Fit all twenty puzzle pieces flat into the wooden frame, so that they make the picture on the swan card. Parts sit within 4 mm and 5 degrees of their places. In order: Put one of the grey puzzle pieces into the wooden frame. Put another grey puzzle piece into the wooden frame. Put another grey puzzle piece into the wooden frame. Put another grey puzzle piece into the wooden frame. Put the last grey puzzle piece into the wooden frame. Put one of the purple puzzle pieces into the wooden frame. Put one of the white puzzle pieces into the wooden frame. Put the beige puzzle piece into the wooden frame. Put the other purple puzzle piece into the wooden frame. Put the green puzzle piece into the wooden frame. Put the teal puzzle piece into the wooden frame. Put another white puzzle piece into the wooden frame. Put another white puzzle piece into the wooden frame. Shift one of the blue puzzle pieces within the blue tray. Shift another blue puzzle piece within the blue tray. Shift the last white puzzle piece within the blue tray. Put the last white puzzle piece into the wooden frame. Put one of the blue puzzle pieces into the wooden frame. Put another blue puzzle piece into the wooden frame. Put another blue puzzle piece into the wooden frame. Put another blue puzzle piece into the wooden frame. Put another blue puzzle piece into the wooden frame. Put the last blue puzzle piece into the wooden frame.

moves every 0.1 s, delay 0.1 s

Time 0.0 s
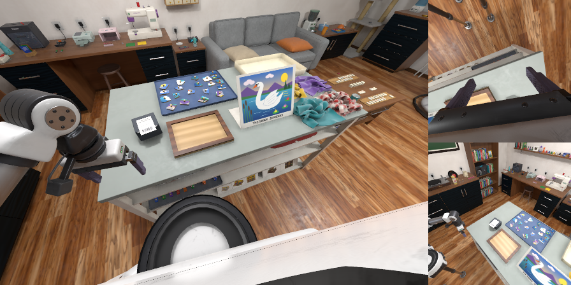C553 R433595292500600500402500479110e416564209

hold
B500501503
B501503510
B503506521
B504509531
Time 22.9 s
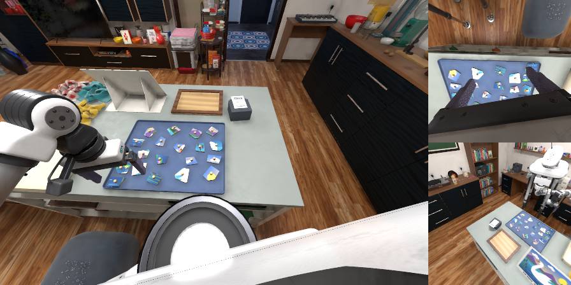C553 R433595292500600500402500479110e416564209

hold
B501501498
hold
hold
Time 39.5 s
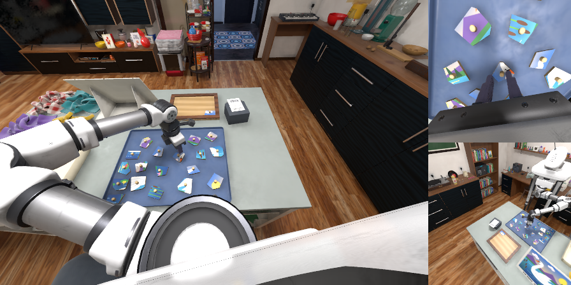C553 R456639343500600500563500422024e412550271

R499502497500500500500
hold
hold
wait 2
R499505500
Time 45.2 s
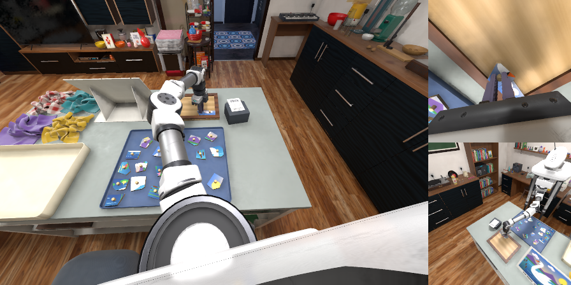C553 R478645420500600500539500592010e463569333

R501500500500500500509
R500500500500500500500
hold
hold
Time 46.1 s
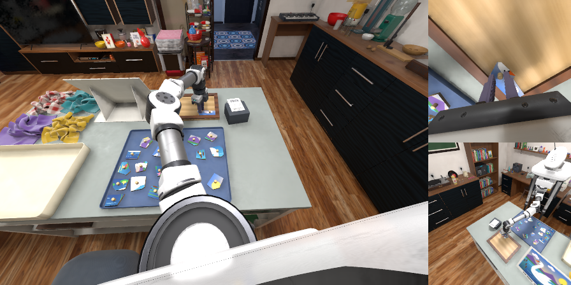C553 R478641419500600500540500592019e461566332

R498482459500510500504
R497488444500517500500
R497495437500522500500
R497499435499524500500
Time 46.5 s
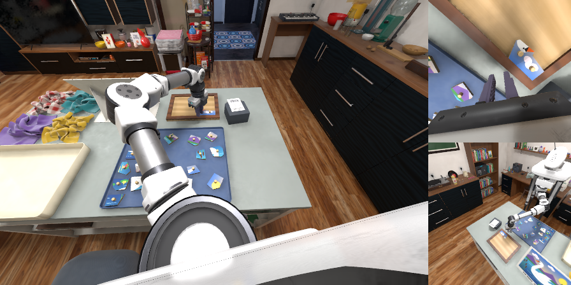C553 R477636397499600501560500580023e441553318

R497500435499525499500
R497500434499525499500
R497500434499525500500e469491459
R497500435499525500500e467505457
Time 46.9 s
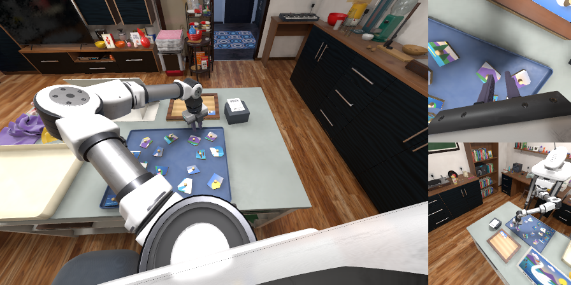C553 R476636369499600501585500553023e427546300

R498501435499524499504e471504456
R497501435499524499500e478496456
R497500436499524500500e479502455
R498502443500519500497e479514457
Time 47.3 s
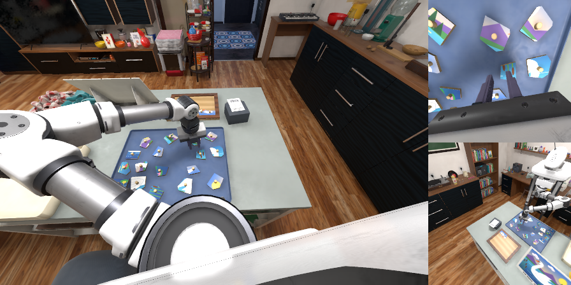C553 R475636344500600500597500524027e418546286

R498504453500513500500
R499507467499507500500
R500508479499503500500
R500505491
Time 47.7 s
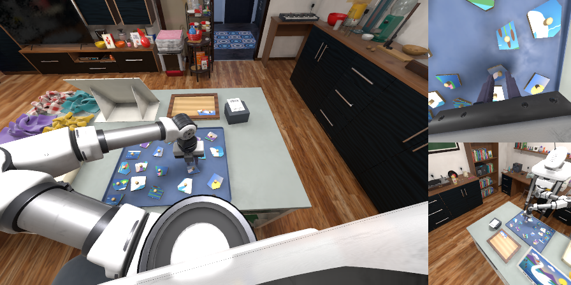C553 R475639325500600501600500507024e411549269

R499502497
hold
R500500500
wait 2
R500505501
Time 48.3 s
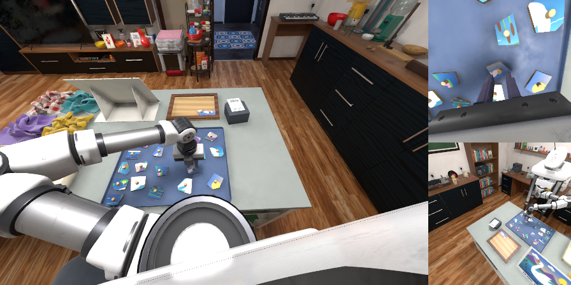C553 R475639324500600500600500507024e411550269

R500511501
R500515501
R500516500
R500513500
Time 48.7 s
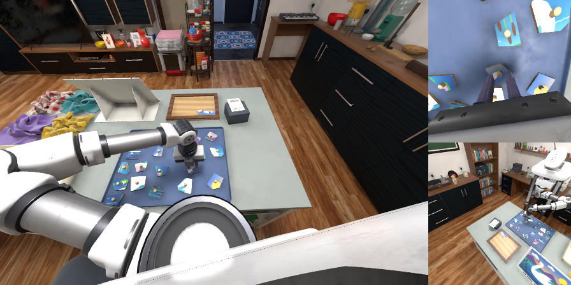C553 R475643324500600500600500507024e411552270

R500509500500500500475
hold
R500501500
hold
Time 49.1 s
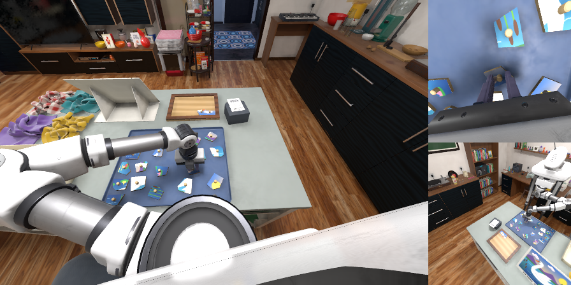C553 R475647325500600500600500507024e411554272

hold
hold
R500499500
R500490500
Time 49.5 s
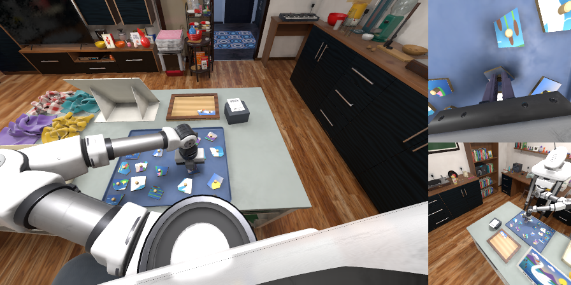C553 R475647325500600500600500507010e411554272

R500481504
R498476520500501500500
R497476538500502500500
R497485553500503500500
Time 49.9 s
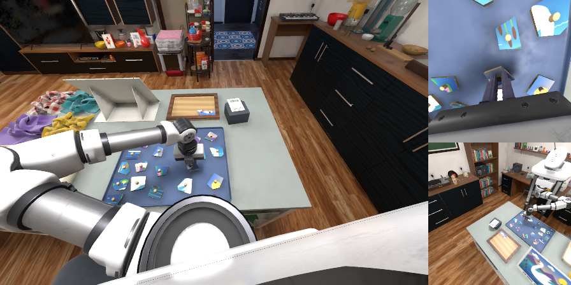C553 R474639331500600500600500506010e413550275

R496494562500504500500
R496499566500505500500
R496500566501505500500
R496500566501505500500
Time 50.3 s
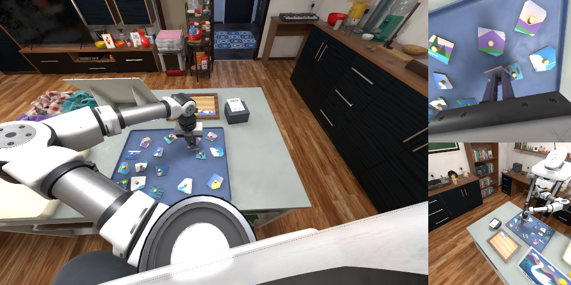C553 R473636357501600499600499500010e419554292

R495501566501505501500
R495501566501504501500
R495501566501504500500
R495501566501505500500
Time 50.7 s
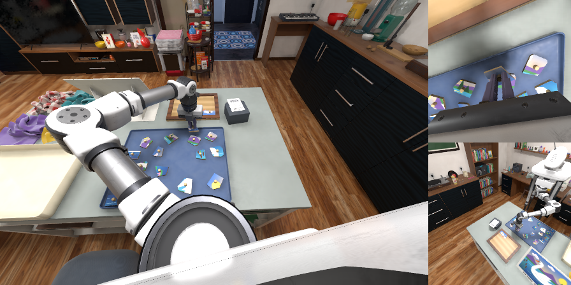C553 R470636386501600499600499493010e431561311

R496502565501505501500
R496505558501503501500
R496509548501502501500
R497513531
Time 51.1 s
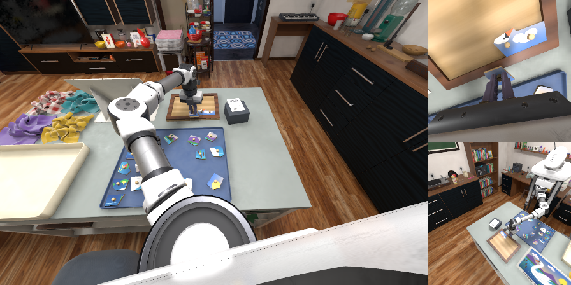C553 R469637410501600499599499487010e446567324

R498514516
R498509506
hold
R499501500
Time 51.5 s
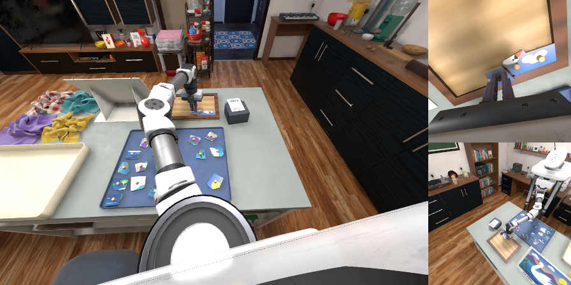C553 R468642419500600500599500486010e456572330

hold
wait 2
R501500500
R501502501
R501503501
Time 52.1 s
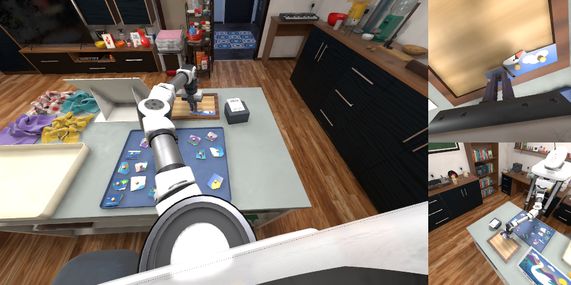C553 R468642419500600500599500486010e456572330

R501503500
R500503500
R500503500
R500503500
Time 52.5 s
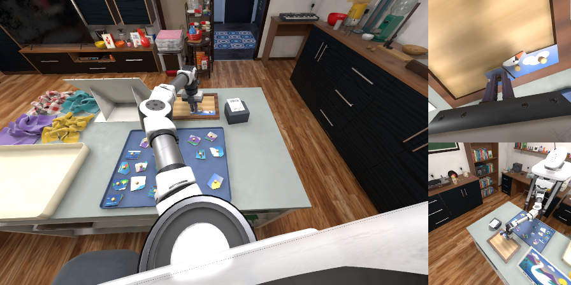C553 R468643419500600500599500486010e456573330

R501504499
R501504498
R501503499
R500502500
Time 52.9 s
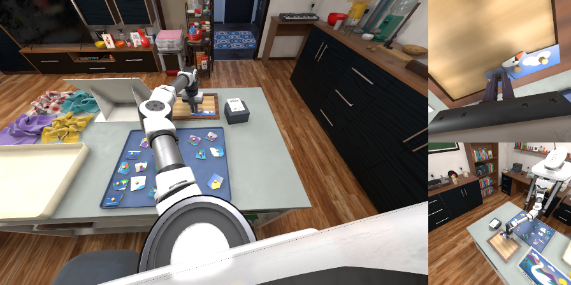C553 R468645418500600500599500486010e456574330

hold
hold
hold
R500500499
R500500499500500500515
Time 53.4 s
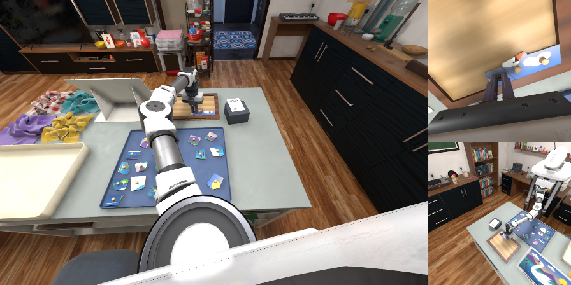C553 R468645418500600500599500486010e456574330

R499500499500500500509
hold
hold
R500500500
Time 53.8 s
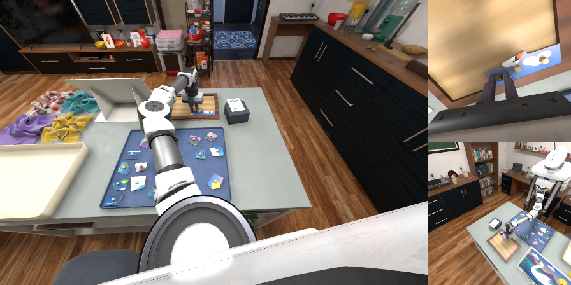C553 R468645418500600500599500486024e455574330

hold
R500499500
R499491499
R497483495
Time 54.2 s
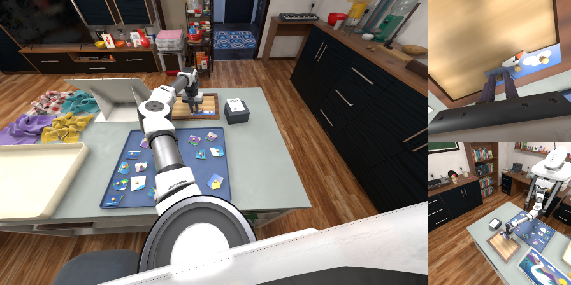C553 R468644418500600500599500486019e455573330

R490480481500502500500
R481481466500504500504
R473488454500507500500
R470495447500510500503
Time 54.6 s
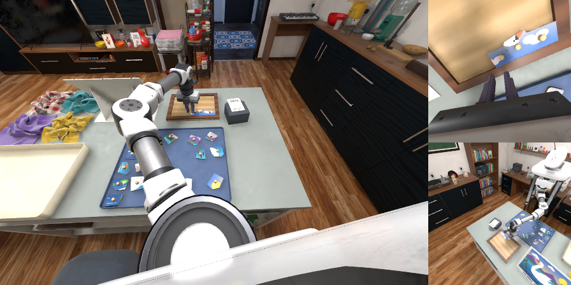C553 R461636405500600501598501480019e439565318

R469499444499511499500
R469500444499511499500
R468500444499511500500
R468500444499511500500
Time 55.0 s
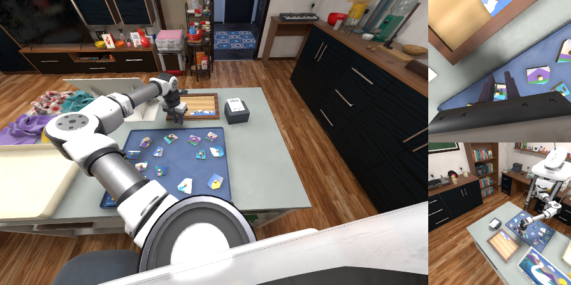C553 R449636384500600501594500466022e424561302

R469500444499511499500
R470501445499510499503e477498445
R473503451499508500500
R477505460499506500500
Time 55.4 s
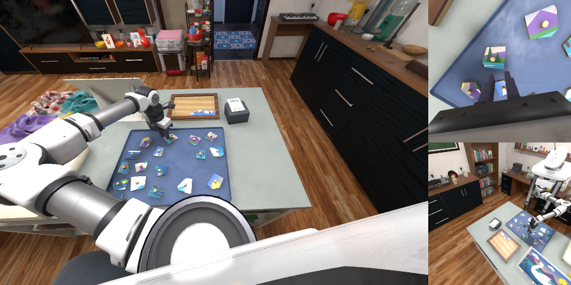C553 R435637357500600500587500452022e410559273

R484506472
R490508483500501500500
R496506492
R499502497
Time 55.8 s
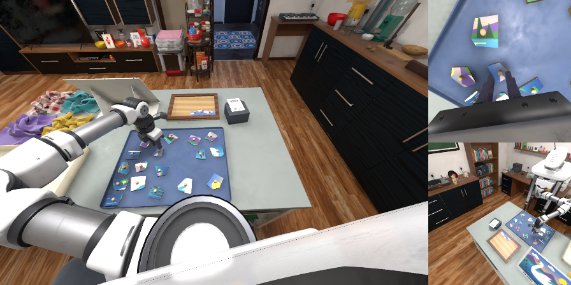C553 R430639349500600501586500449025e408559264

hold
hold
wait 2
R500505500
R499511500
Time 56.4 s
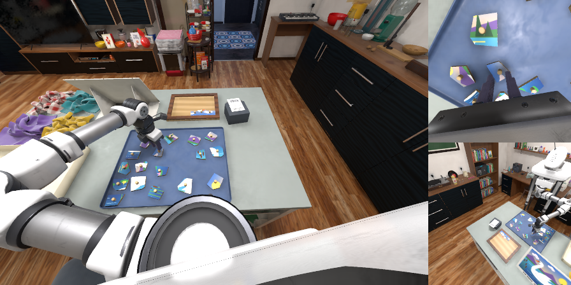C553 R430639349500600500586500449025e408559264

R499515500
R500516500
R500514499
R500509500500500500475
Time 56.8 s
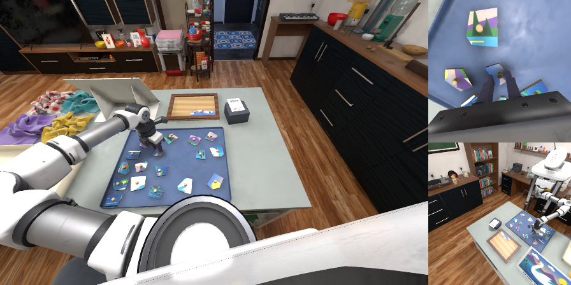C553 R430646348500600500586500449025e408563265

R500504500
hold
hold
hold
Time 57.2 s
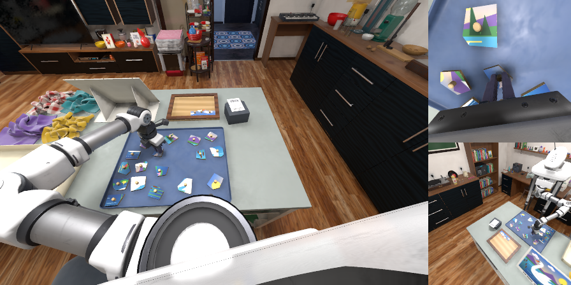C553 R430647348500600500586500449011e408563265

hold
R500499500
R500492500
R501483503500499500500
R505477514500494500500
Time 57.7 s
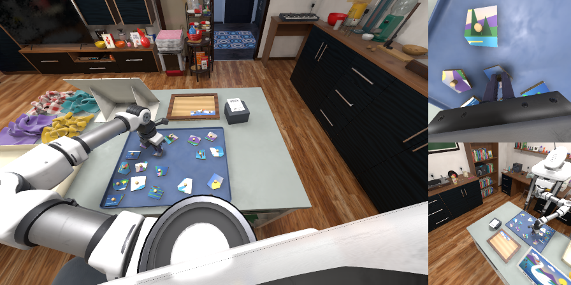C553 R430644349500600500586500450010e408561265

R510476527500487500500
R513483536499477500500
R514492540500468500500
R515497541500464500500
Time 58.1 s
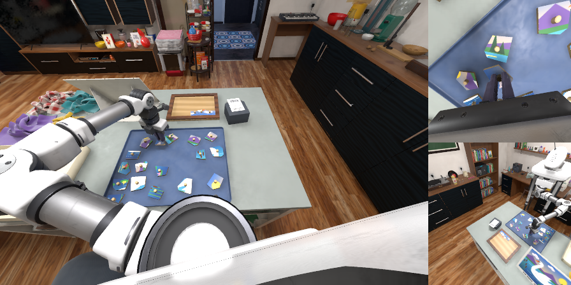C553 R435636363500600500598500480010e412558279

R515499540501463500500
R515500540501463500500
R514500540500464500500
R514501540500464500500
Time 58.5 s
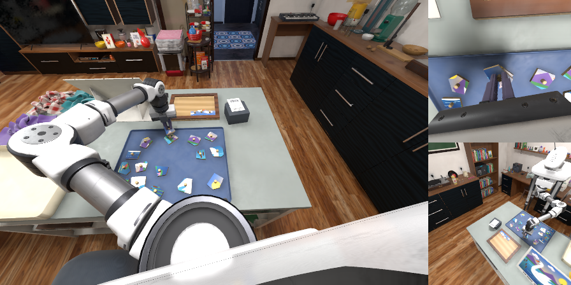C553 R440636379501600500596499529010e418559292

R515501540500464501500
R515500541501463501500
R515500541501463501500
R514500541501464500500
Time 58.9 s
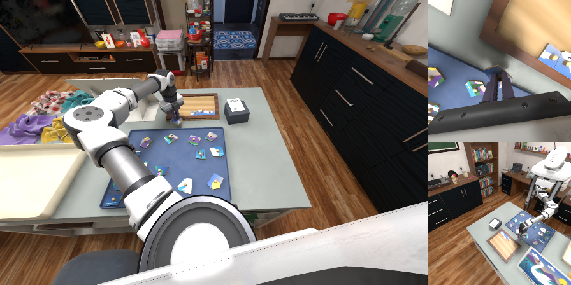C553 R448636399500600500561500580010e432562312

R514501541500465500500
R514505539500472501500
R513509536501481501500
R508512524501490501500
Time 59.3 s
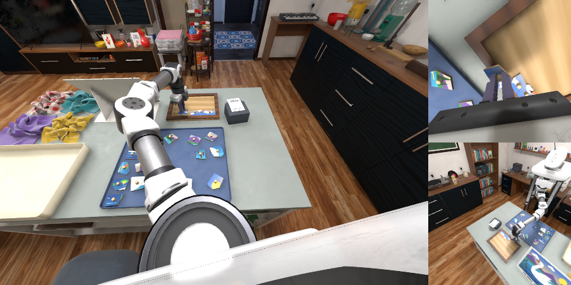C553 R454638416500600500523500597010e450568327

R503513511
R500509504
hold
hold
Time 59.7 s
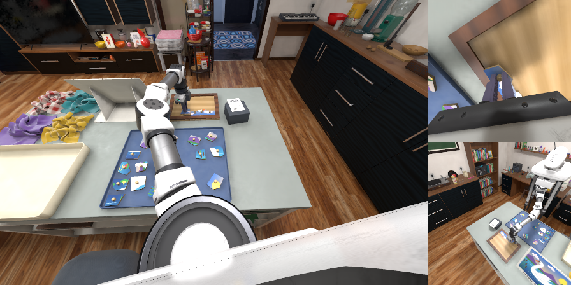C553 R454642419500600500520500598010e455571329

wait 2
R500501499
R500502499
R500503499
R500503500
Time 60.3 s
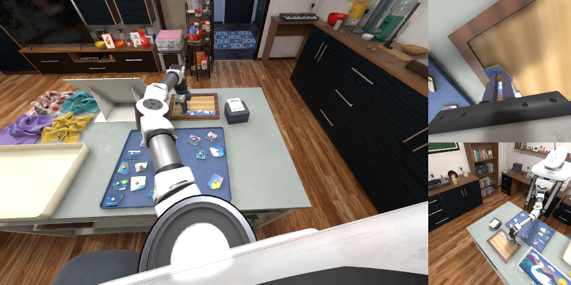C553 R454642419499600500520500598010e454571329

R500503500
R500503500
R501503499
R502503499
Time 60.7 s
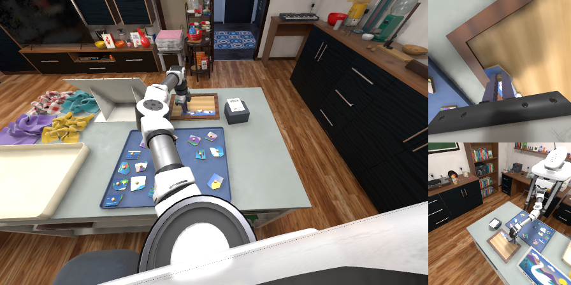C553 R454644418499600500520500598010e454572329

R501503499
R500503499
hold
hold
